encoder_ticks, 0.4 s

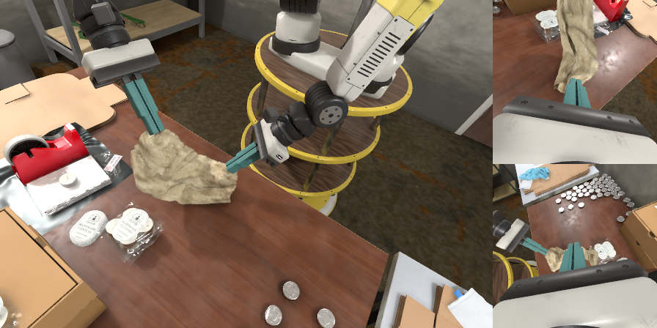R joints -16 56 -47 70 72 84 60, 749 -80 244, 11 66 -74, 99 -16 0, 1. L joints 4 42 5 125 129 24 4, 614 15 89, 46 -48 -74, -72 -69 1, 2. Camera 974 244 586, -59 -31 -75, -59 80 13
1861,2684,1510,2843,2863,3000,2735,1,2092,2524,2106,3465,3514,2316,2094,2

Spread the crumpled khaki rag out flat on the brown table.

1861,2684,1510,2843,2863,3000,2735,1,2280,2512,2256,3377,2975,2234,2477,3
